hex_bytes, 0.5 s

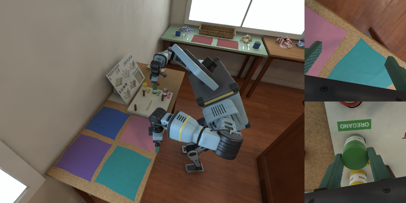R 48 852 1077, 1 100 -1, -17 0 -98, 42. L 45 776 485, 0 100 0, 4 0 -100, 110. Base. Camera 1749, 2 69 72, 100 -3 0

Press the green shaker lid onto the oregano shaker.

7FB80A7E5800800800B5F800800800800800800000800800800
